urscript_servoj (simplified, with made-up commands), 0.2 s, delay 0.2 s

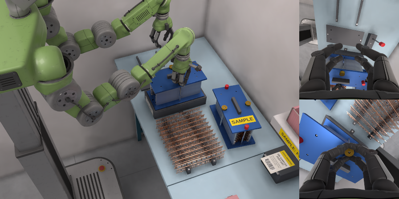R joints -18 24 58 31 121 147 -81, 594 -34 201, 0 0 -100, -77 -64 0, 0, tips 19 -6 146, 18 5 146, -18 6 146, -18 -5 146. L joints 3 21 63 35 105 165 -69, 601 219 236, 0 -1 -100, 99 16 0, 32, tips 19 24 147, 18 -24 146, -18 -24 146, -18 23 147. Torso joints 790. Base. Camera 147 -971 1278, 20 62 -76, 94 -33 -3
right: servoj([-0.3073, 0.4162, 1.0068, 0.5343, 2.1132, 2.5598, -1.4110])
right: rq_move(255)
right: set_thumb([0.019, -0.006, 0.146])
right: set_index([0.018, 0.005, 0.146])
right: set_middle([-0.018, 0.006, 0.146])
right: set_ring([-0.018, -0.005, 0.146])
left: servoj([0.0440, 0.3647, 1.0919, 0.6113, 1.8339, 2.8824, -1.1958])
left: rq_move(190)
left: set_thumb([0.019, 0.024, 0.147])
left: set_index([0.018, -0.024, 0.146])
left: set_middle([-0.018, -0.024, 0.146])
left: set_ring([-0.018, 0.023, 0.147])
set_torso([0.790])
set_base([0.000, 0.000, 0.0000])

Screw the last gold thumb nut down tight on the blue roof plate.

right: servoj([-0.3109, 0.4274, 0.9235, 0.6428, 2.0436, 2.6411, -0.4957])
right: set_thumb([0.019, 0.008, 0.140])
right: set_index([0.018, -0.014, 0.136])
right: set_middle([-0.018, -0.014, 0.136])
right: set_ring([-0.018, 0.014, 0.136])
left: servoj([0.0447, 0.3624, 1.0904, 0.6149, 1.8352, 2.8814, -1.1954])
left: set_thumb([0.019, 0.025, 0.146])
left: set_ring([-0.018, 0.023, 0.146])
set_torso([0.791])
